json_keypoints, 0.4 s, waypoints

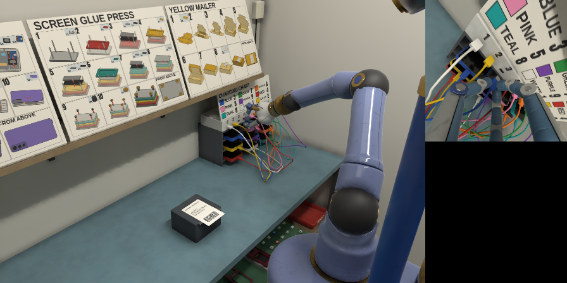R 629 -367 189, 81 -9 -57, 17 -90 39, 11, tips 0 -17 147, 8 5 143, -12 8 146. Base. Camera -129 725 759, 59 -67 -45, -75 -66 0
{"arm": {"points": [531.0, -356.6, 258.0, 626.0, -353.4, 183.1, 631.4, -381.3, 195.1], "thumb": [0.0, -17.1, 146.8], "index": [7.9, 4.8, 142.9], "middle": [-11.5, 8.0, 146.2]}, "base": [0.0, 0.0, 0.000]}

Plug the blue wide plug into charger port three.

{"arm": {"points": [531.1, -356.7, 257.7, 627.0, -358.4, 184.9, 630.6, -376.7, 192.8], "thumb": [0.0, -12.0, 145.0], "index": [10.6, 6.2, 144.6], "middle": [-9.7, 2.9, 143.7]}}
